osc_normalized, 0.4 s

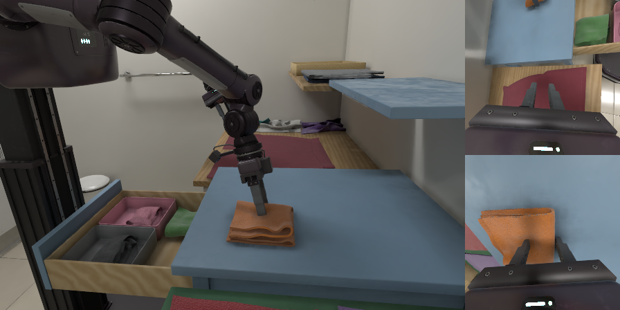R 550 -88 166, 25 -23 -94, 7 97 -22, 53. L 412 325 299, 45 -42 -79, -87 0 -50, 24. Base. Camera 574 -691 510, -14 93 -33, 99 14 -4

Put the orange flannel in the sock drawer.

[0.000, -0.026, -0.001, -0.164, 0.010, 0.005, 0.26, 0.000, 0.000, 0.000, 0.000, 0.000, 0.000, 0.57, 0.000, 0.000, 0.000]
